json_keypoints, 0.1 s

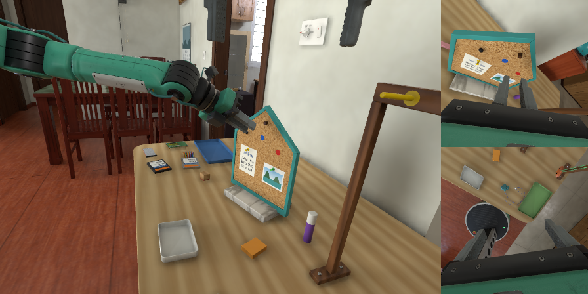R 373 -431 468, 0 0 -100, 0 -100 0, 110. L 719 -269 267, 64 -55 -54, -29 -82 48, 20. Camera 144 -509 446, 81 45 -37, 50 -86 5
{"right": {"points": [373.3, -431.3, 587.7, 373.0, -366.2, 467.8, 373.1, -496.2, 467.6]}, "left": {"points": [642.3, -203.6, 332.0, 712.9, -285.6, 276.4, 724.5, -252.9, 257.2]}}

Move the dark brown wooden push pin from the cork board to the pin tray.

{"right": {"points": [373.2, -430.9, 587.8, 373.0, -365.8, 467.8, 373.1, -495.8, 467.7]}, "left": {"points": [654.9, -211.9, 320.7, 727.7, -296.2, 271.8, 740.2, -264.3, 251.7]}}
